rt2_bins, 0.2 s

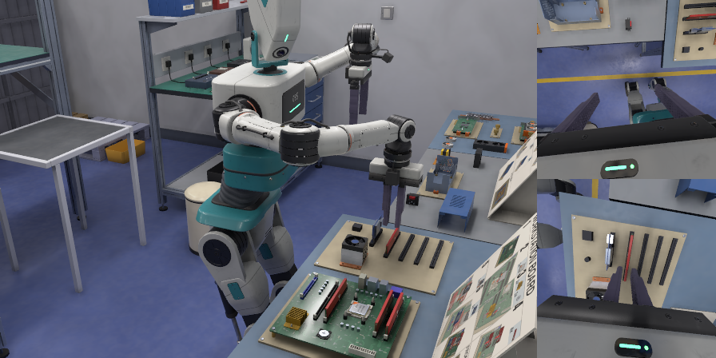R 484 -183 83, 0 -1 -100, 100 -9 1, 20. L 308 163 258, 0 0 -100, 0 -100 0, 128. Base. Camera 643 -1477 756, -34 85 -40, 93 36 -2

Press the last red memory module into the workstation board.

0 130 139 117 128 128 128 216 128 128 128 128 128 128 0 128 128 128
